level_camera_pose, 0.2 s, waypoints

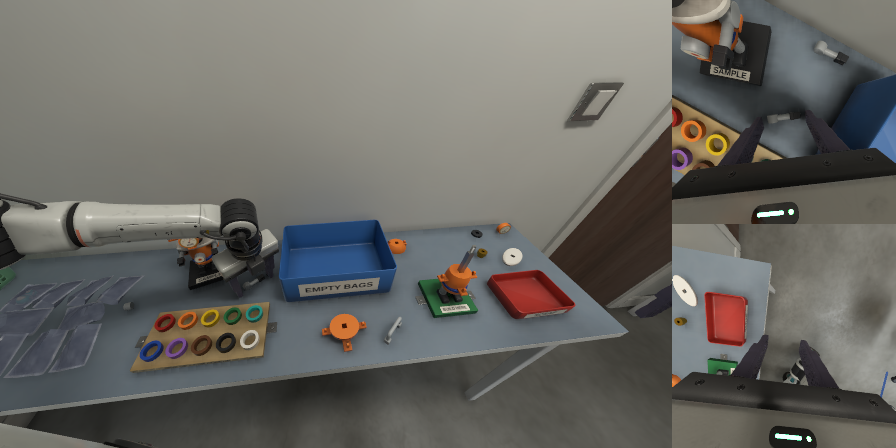R 518 345 154, 0 100 0, 12 0 -99, 58. L -218 506 360, -17 97 17, 73 0 69, 78. Base. Head 13 40. Camera 522, 0 64 77, 100 0 0
R629586289500600500512500401058 L445627340483597517573500569078 B500500500 E500500

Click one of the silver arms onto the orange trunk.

L445626340483597518573500569047
